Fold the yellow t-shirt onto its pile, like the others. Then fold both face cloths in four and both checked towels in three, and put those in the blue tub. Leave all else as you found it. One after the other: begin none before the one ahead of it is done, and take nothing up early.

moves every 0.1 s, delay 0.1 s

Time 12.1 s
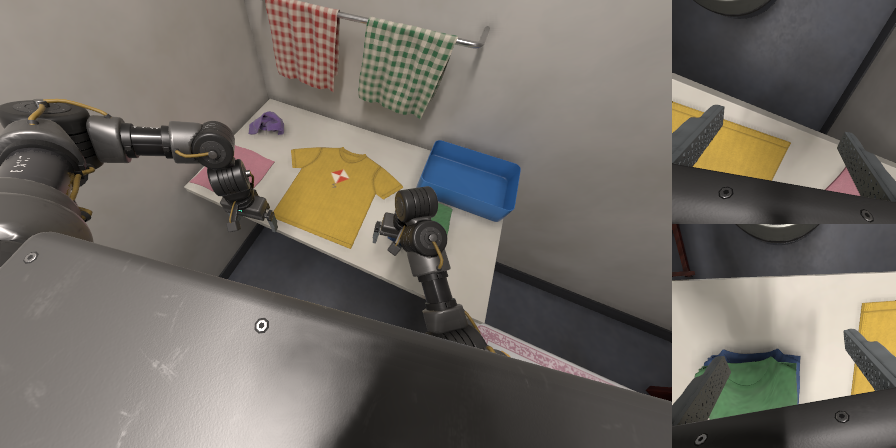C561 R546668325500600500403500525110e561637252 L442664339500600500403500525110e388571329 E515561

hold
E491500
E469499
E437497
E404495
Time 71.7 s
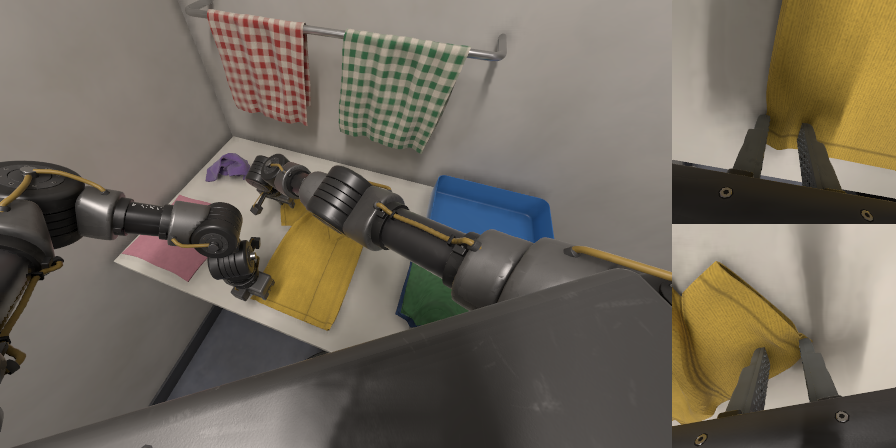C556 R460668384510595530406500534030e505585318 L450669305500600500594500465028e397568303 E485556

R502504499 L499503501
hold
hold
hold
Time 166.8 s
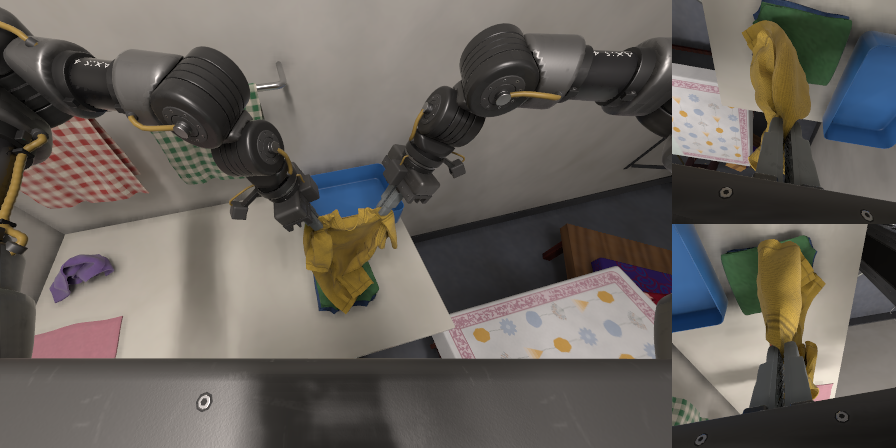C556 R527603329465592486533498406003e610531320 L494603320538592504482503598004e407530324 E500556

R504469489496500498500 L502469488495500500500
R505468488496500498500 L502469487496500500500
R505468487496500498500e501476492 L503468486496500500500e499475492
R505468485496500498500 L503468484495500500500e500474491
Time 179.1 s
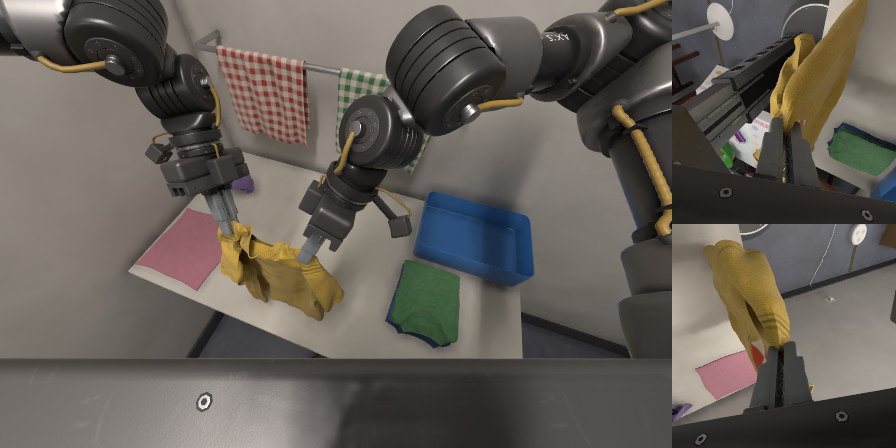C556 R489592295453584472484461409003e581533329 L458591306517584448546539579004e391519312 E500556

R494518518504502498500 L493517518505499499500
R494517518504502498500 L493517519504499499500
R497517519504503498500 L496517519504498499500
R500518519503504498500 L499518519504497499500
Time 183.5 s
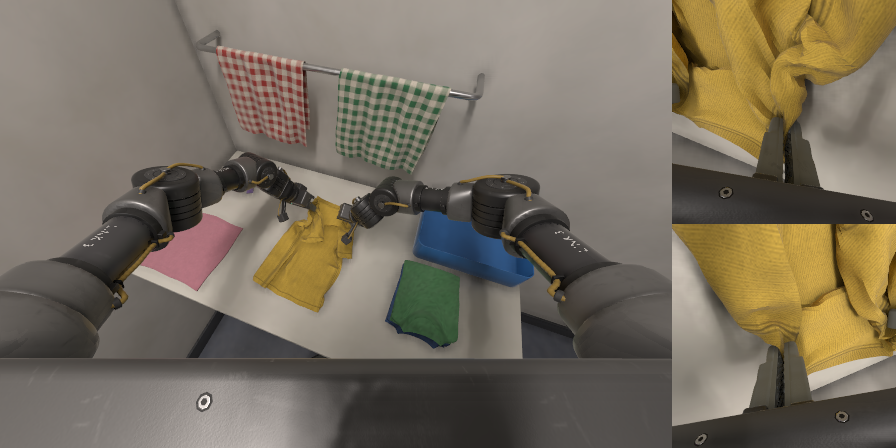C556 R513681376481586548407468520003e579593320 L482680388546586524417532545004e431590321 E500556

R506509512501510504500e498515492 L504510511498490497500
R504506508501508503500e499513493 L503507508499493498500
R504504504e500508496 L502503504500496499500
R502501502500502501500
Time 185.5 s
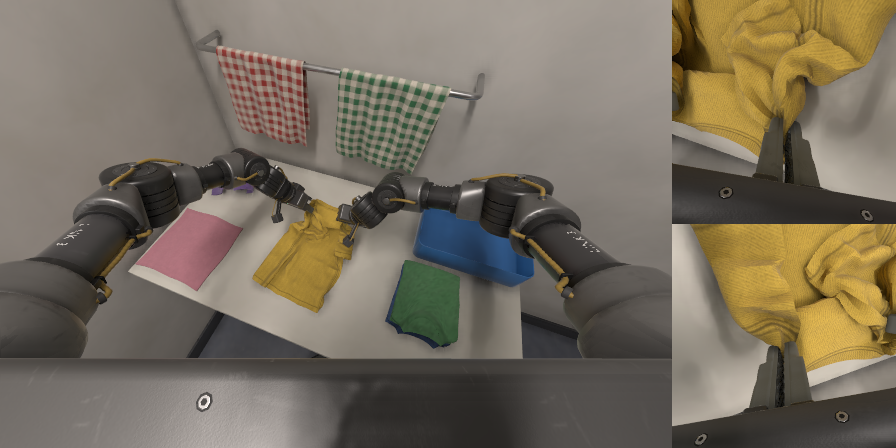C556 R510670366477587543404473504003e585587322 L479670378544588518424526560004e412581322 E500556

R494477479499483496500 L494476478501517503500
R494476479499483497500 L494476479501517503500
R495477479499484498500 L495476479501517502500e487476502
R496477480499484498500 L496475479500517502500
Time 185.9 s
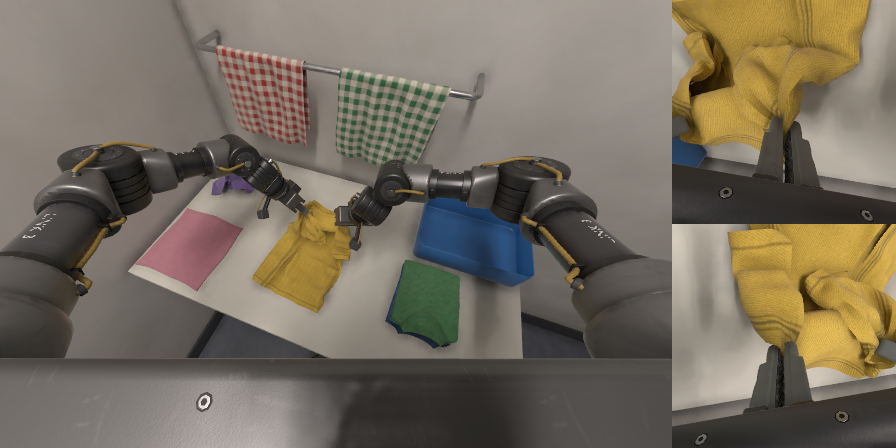C556 R508659357472589536405478480003e588579324 L476660369544589509439522576004e405572322 E500556

R497476481499484497500 L496475480500517503500
R497476481499483497500 L496475480501518503500
R496476481499483497500 L496476480501518502500
R496476480499484497500 L496475480501517502500
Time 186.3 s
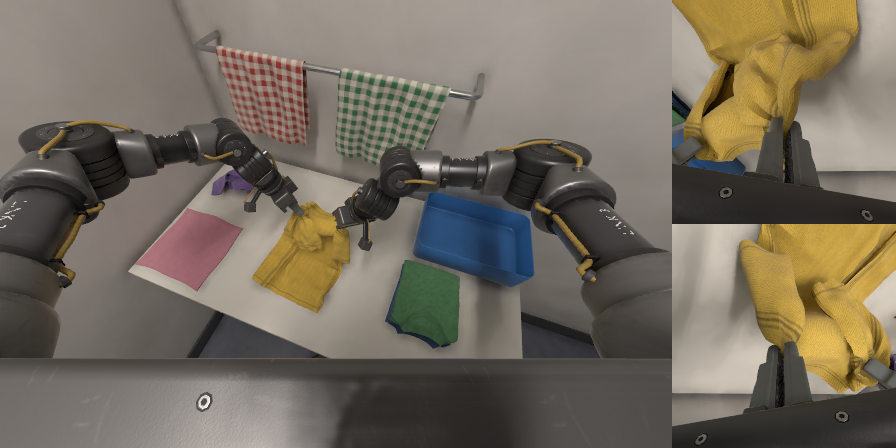C556 R506649349467590527412481457003e589572326 L475649360542591500460519590004e402563323 E500556

R497476479499484497500e500478505 L496475479501517503500
R497476479499483498500e500478504 L497475479500517503500
R498476479499483498500e500477504 L498476479500517502500
R498476479499485498500e498481503 L498475478500516502500
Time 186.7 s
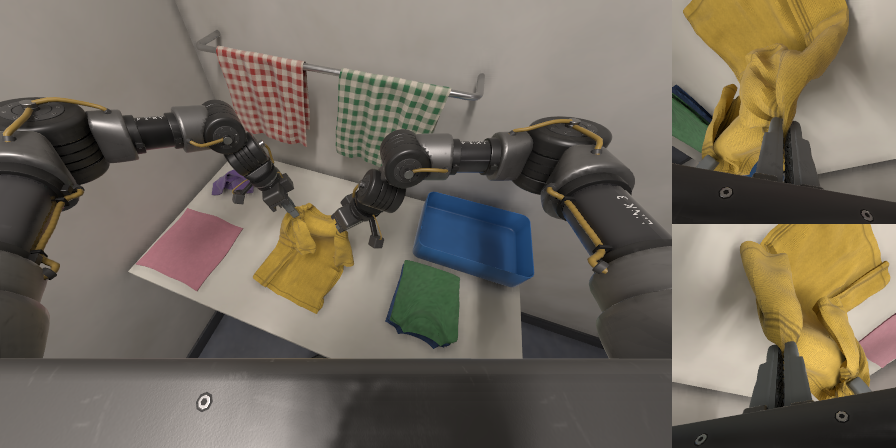C556 R505639340465592518424483437003e590563328 L474639352538592491482517597004e400554323 E500556

R497476478498486499500e499484502 L497475478499515502500
R498476477497487501500e505482501 L497475477497514501500
R499475477497488502500e507484500 L497475476496513500500
R499475476497488502500e508487499 L499473476496513500500
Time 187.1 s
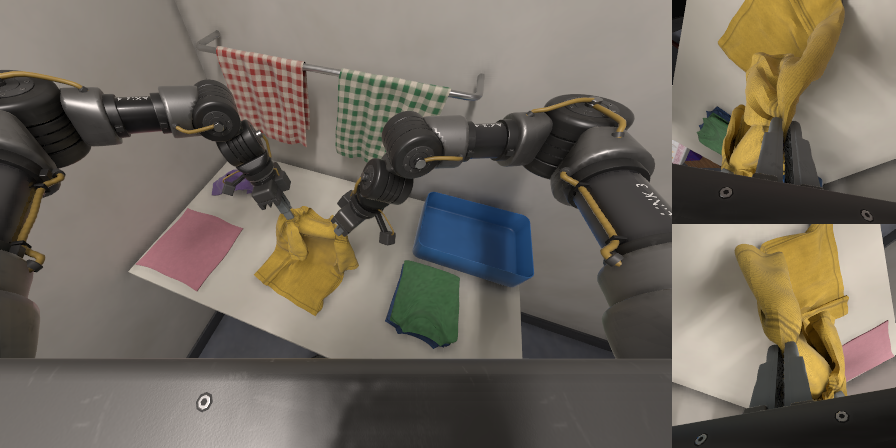C556 R504628330462592509439482423003e591555328 L473628342534592482502518598004e399546322 E500556

R500475476497488503500e506485499 L500473475496513500500
R501475475497488503500e507486499 L500474474495512500500
R501475474497488502500 L500475473495512500500
R501474475497488502500 L501473474496513500500
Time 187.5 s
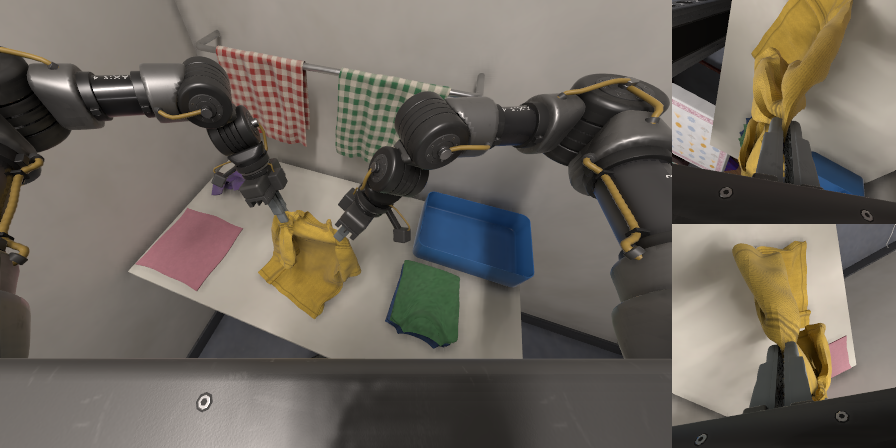C556 R504617319457590498454476414003e594549328 L472617331530591471519524595004e398538322 E500556

R502476474496488503500 L502475473495513500500
R503475474496488503500 L503474473495512500500
R504476474497488503500 L504475474495512500500e506483500
R504477474497490502500 L504475474496511501500e508482500
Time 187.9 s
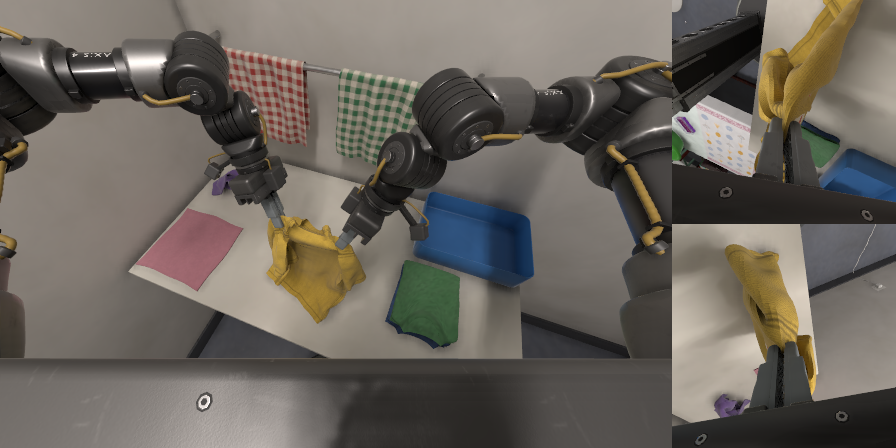C556 R505606308455588486471471409003e597544327 L474607320525589461536529589004e401532321 E500556

R505477474496492502500 L504476473495509501500e507485500
R506477474495494502500 L505476473494506501500e506488500
R507478474494496502500 L507477473494504502500e506488500
R508480476494498502500 L508480475495503503500
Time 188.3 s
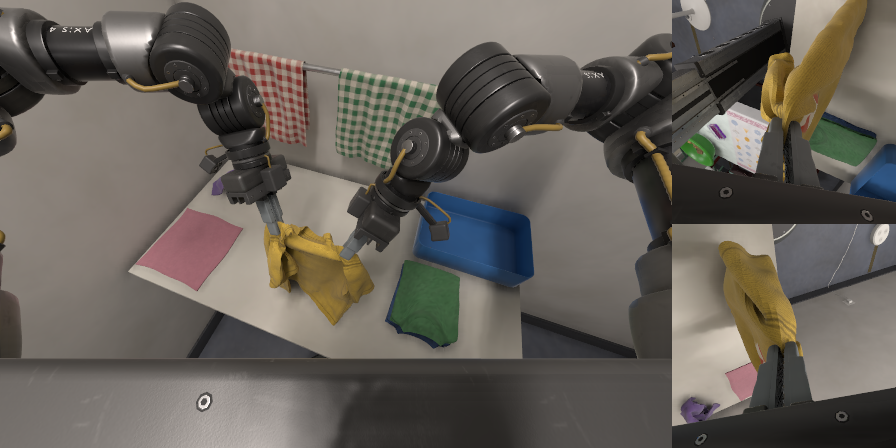C556 R507597297454586477481465408003e600539325 L476597309519586453544535582004e403526321 E500556

R508483478495498502500 L508482478495503502500
R507487483496498501500 L507485482495502501500
R505491488 L505490487497501501500
R502495494498499500500 L501495493498501501500
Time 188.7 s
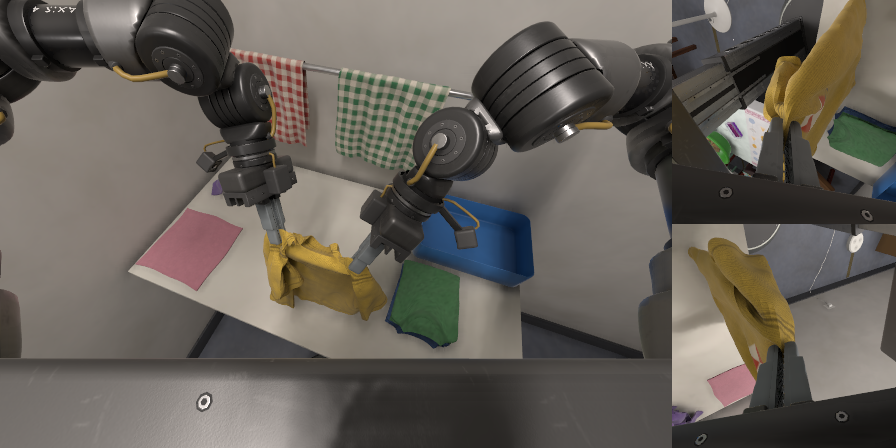C556 R510590289453583470484459410003e603536324 L479590301516583447546541579004e405524322 E500556

hold
hold
hold
R501500499
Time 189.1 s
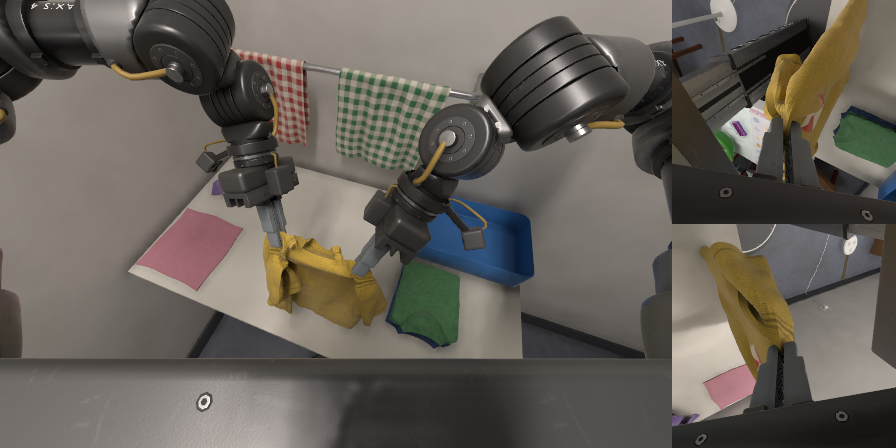C556 R511589288453583469485458411003e604536323 L479589299516583446546542578004e406524322 E500556

hold
hold
hold
hold
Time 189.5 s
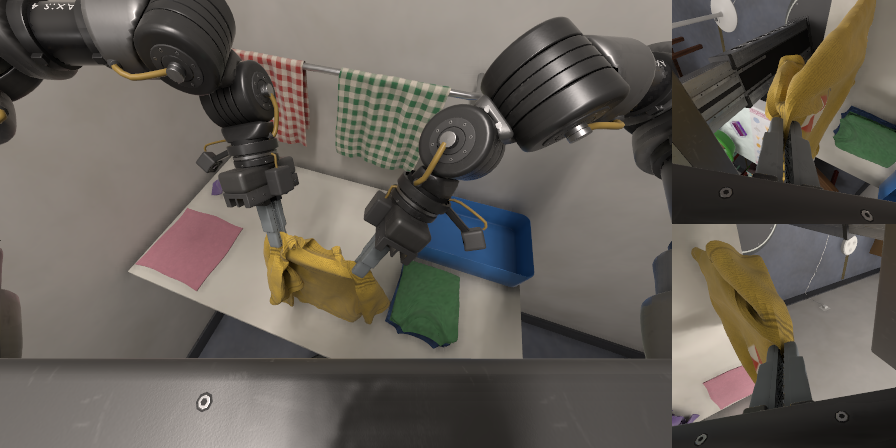C556 R511589288453583469485458411003e604536323 L479589299516583446546542578004e406524322 E500556

hold
R500505499 L500505499
R499511498 L499511498
R498516498 L498516498500501500500
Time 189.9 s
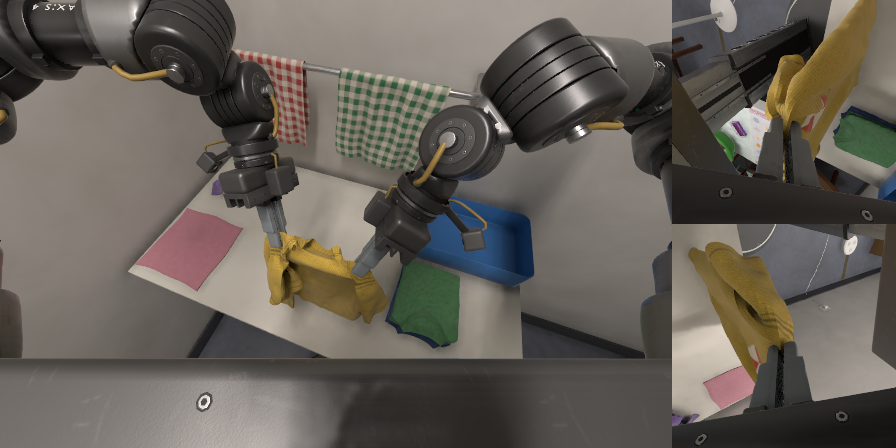C556 R511591288453583469485458411003e603538324 L479591299515583446546542578004e406526322 E500556

R496518498e494511504 L496518499
R493517500 L493517500
R489514502 L488514502
R481511504 L481510505
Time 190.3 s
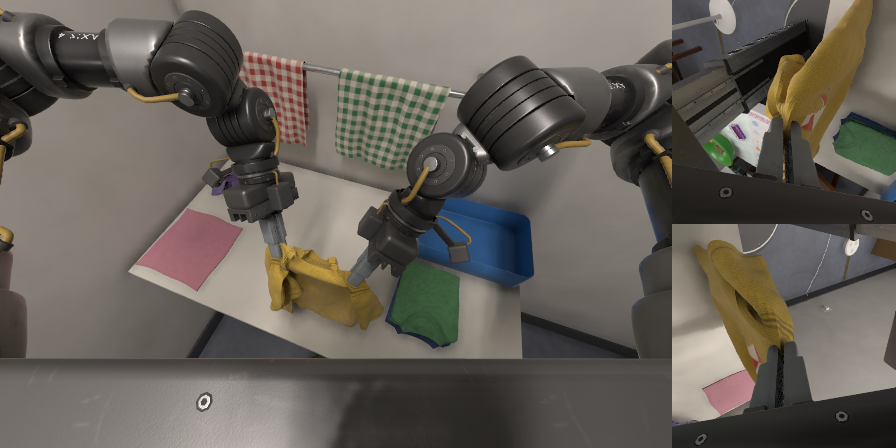C556 R508598287453583469485458411003e599544326 L477598299515583446547542578004e404531323 E500556

R475508507 L474508508
R473507510 L472507510
R473506511501500500500 L472506510e481491490
R473506511502500500500 L472506511501500500500e482486488
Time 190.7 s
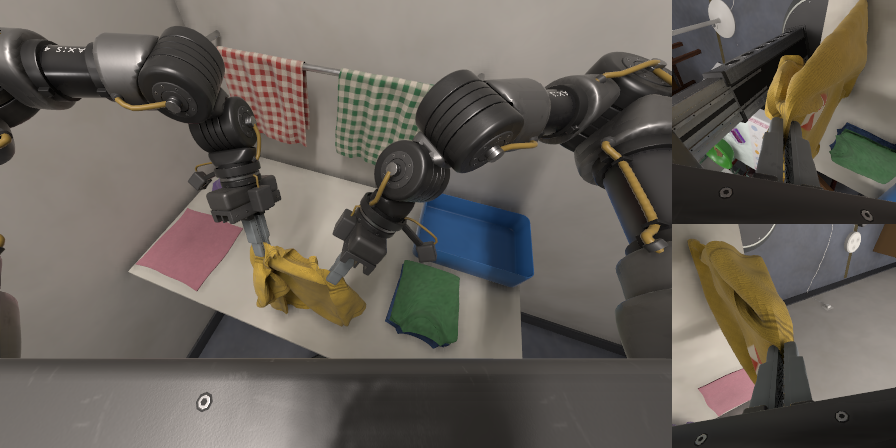C556 R498602291453583469485458411003e589547329 L467602302516583446547542578004e396530319 E500556

R473506512502501499500 L473506512502500500500e481489488
R478506511502501499500 L478506511502500500500
R484507509502501499500 L484507510502499500500
R492509509503502499500 L492510509503498500500
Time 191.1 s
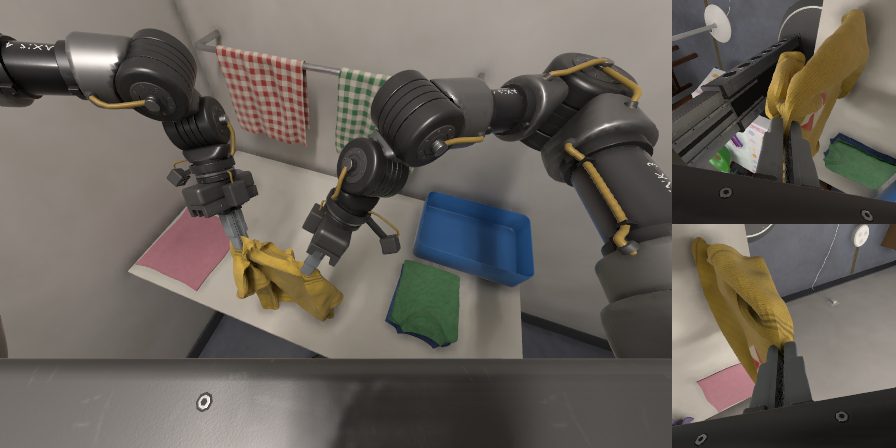C556 R487604295454584472484461410003e578547331 L456604307517584448546540579004e390528315 E500556

R500512510503504499500 L499513509504497500500
R504516512503504498500 L504516512504496500500
R506518515504504497500 L505518515504496500500
R506520518504504498500 L505520518505496499500
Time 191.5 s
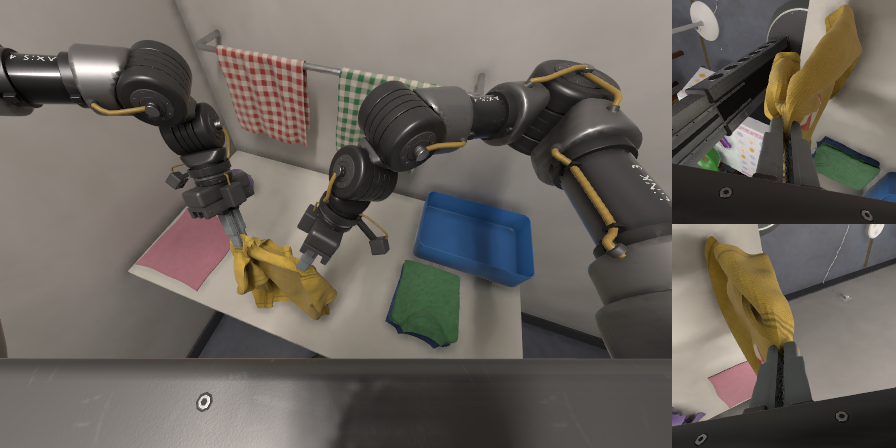C556 R487611300454586478478465409003e577550331 L456610312520586453542535583004e389532316 E500556

R506521520504504498500 L505521520505496499500
R507522521504504497500 L506522520505496499500
R508522520504505497500 L507522520505496500500
R508521519503506498500e504506499 L507521519504495500500
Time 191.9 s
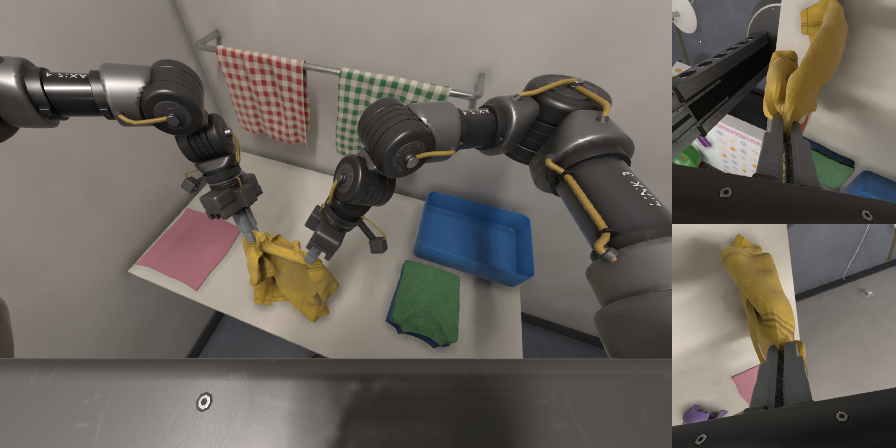C556 R489620309456589486472471409003e580555330 L458620320524589460538529588004e391538318 E500556

R508520518503507498500e506505499 L508520519504494500500
R508518518503509498500e504510498 L507518518504491500500
R508518517502511498500e505511498 L507518517503489500500
R508518517502512498500 L507518517503488500500
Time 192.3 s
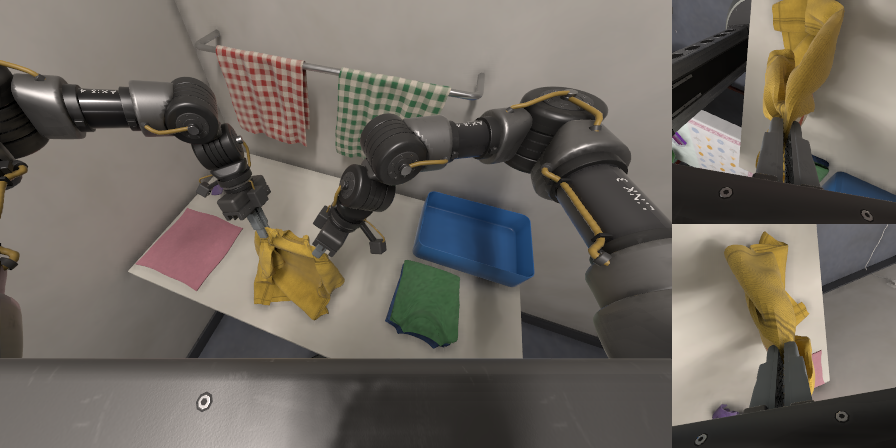C556 R492629317458590494460475412003e582559330 L461629328528590467528525593004e393544319 E500556

R508518517502512498500 L507518517503488500500
R508517518502512498500 L508517517503488500500
R509517517501512498500 L508517517503488501500
R509517517502512498500 L508518517503487501500
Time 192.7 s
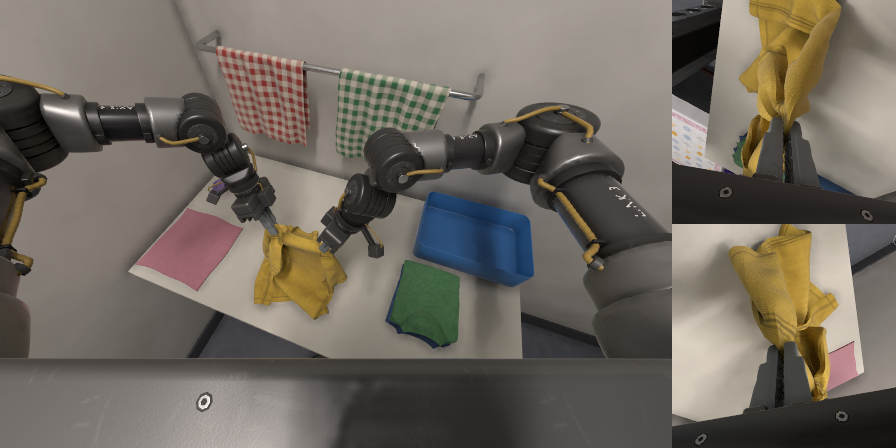C556 R496637324460592504445479420003e583564329 L465637336533591476511522597004e395550320 E500556

R509517517502512498500 L508517517503488500500
R509518517502512498500 L508517517503488500500
R509518517502512499500 L508517517503488500500
R508517517501512499500 L508517517503488500500
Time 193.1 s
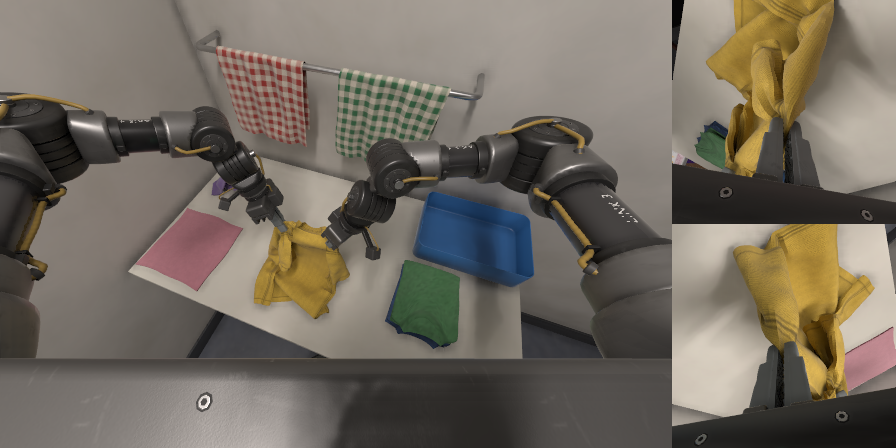C556 R499644332464592513431482430003e585569328 L468644343536592485493518598004e397557321 E500556

R509517517501513499500 L508518518502487500500
R509517517501514500500 L508517518500486500500
R508518517501514502500 L508517517499486499500
R508518517500514503500 L507518517499485498500
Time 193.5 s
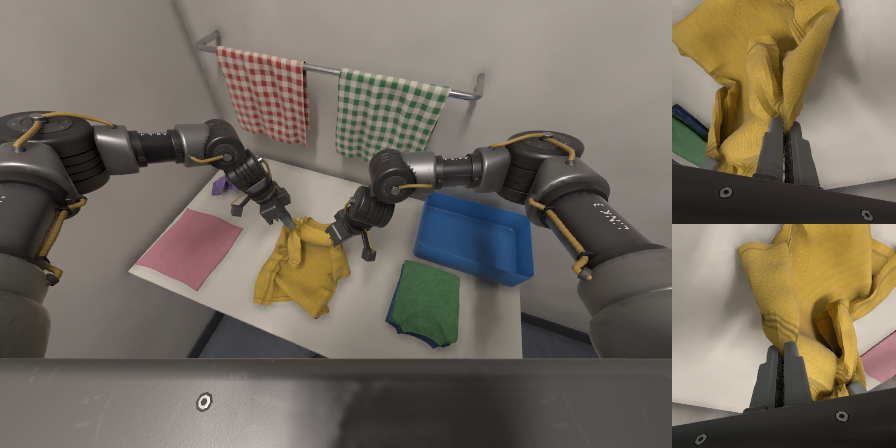C556 R503652339467592521418483445003e586575326 L472652351538592493474517595004e400564322 E500556

R509517517500515503500e505512495 L507518517499485498500
R508517517501515502500 L508517517499485498500
R508517517501515502500 L508517517499485498500
R508517517500514503500 L507517518499485498500
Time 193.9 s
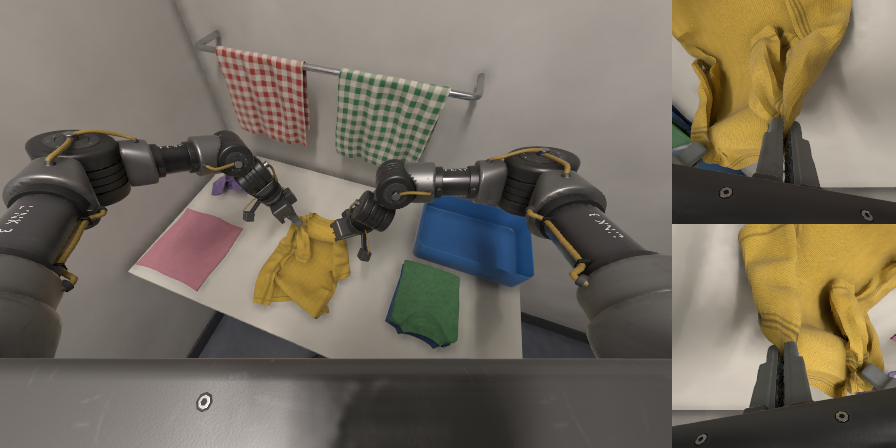C556 R506660347469591528409480464003e588580324 L475660359542591500455521587004e404572322 E500556

R508517518500514503500 L507517518499486498500
R509518517500515503500 L508518517499485498500
R508517517501515503500 L508517517499485498500
R508517518501515503500 L507517518499485498500
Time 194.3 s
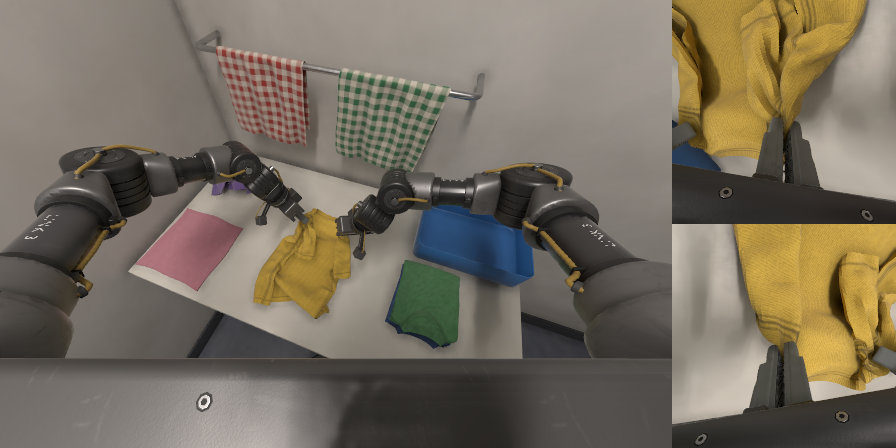C556 R510668355472590534404476484003e589587321 L478668366544590507438524574004e409579321 E500556

R508517517500515503500e497510496 L507517518499485498500
R508516518500515503500 L507517518499485498500
R508517518500515503500 L508517518498485498500
R508517518500514504500 L508516519497486498500
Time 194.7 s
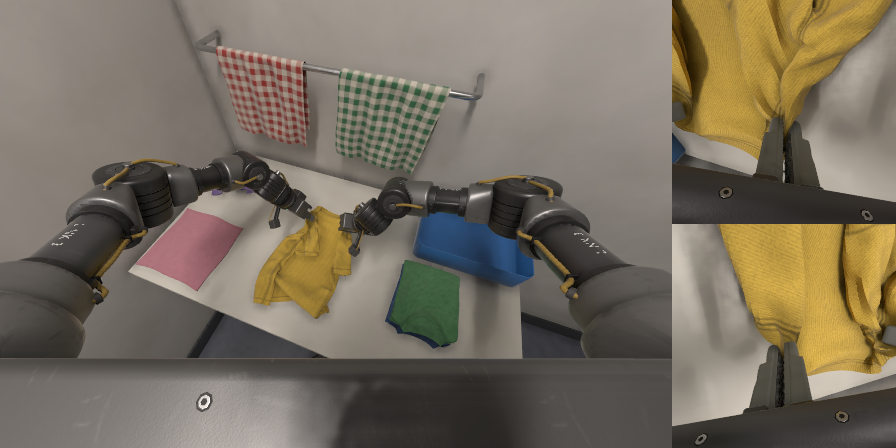C556 R513675363476588540404472505003e587592319 L481675374545588515424529559004e417586321 E500556

R508516517499514505500 L507516518496486498500
R507514517499513505500 L506515517496487498500
R506513515499512505500 L506513515497488498500
R504510512499509504500 L504510512498490498500
